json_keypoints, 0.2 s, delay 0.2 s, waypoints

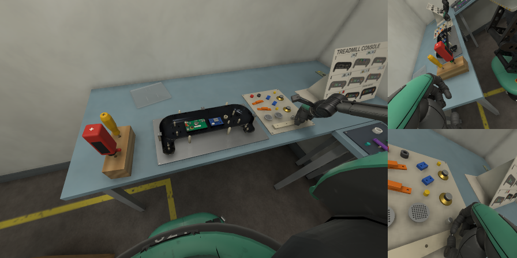R 422 -631 11, 0 0 -100, 71 -70 0, 0, tips 18 35 106, 19 54 108, 7 44 72, -10 40 64, -21 39 58. L 342 460 223, -1 0 -100, -26 97 0, 16, tips 17 -25 107, 17 -68 108, 6 -43 74, -10 -41 66, -21 -39 59. Base. Head -15 47. Camera 117 -20 515, 59 -18 -79, -25 -97 2
{"right": {"points": [422.5, -630.5, 131.0, 414.9, -623.9, 11.0, 429.2, -637.9, 11.0], "thumb": [17.9, 34.9, 106.2], "index": [19.1, 54.2, 107.9], "middle": [6.7, 43.9, 72.1], "ring": [-9.7, 39.9, 63.8], "little": [-21.2, 39.2, 57.6]}, "left": {"points": [342.6, 459.8, 342.6, 337.2, 476.8, 222.6, 346.3, 442.3, 222.6], "thumb": [17.1, -25.2, 106.8], "index": [17.1, -68.4, 107.6], "middle": [6.2, -43.3, 73.7], "ring": [-9.7, -40.6, 66.3], "little": [-20.9, -38.7, 59.4]}, "base": [0.0, 0.0, 0.000], "head": [-0.258, 0.815]}

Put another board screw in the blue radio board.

{"right": {"points": [422.1, -631.3, 131.7, 414.4, -624.5, 11.7, 429.0, -638.9, 11.7], "thumb": [18.2, 38.1, 104.7], "index": [19.6, 51.0, 106.3], "middle": [6.7, 43.9, 69.2], "ring": [-9.7, 39.9, 60.9], "little": [-20.4, 39.2, 56.4]}, "left": {"points": [342.9, 459.6, 342.6, 337.1, 477.0, 222.7, 346.3, 442.2, 222.6], "thumb": [17.1, -25.3, 106.8], "index": [16.9, -68.6, 108.5], "middle": [6.2, -43.3, 73.9], "ring": [-9.8, -40.7, 66.4], "little": [-20.6, -38.6, 59.3]}, "base": [-0.1, 0.0, 0.001], "head": [-0.252, 0.815]}
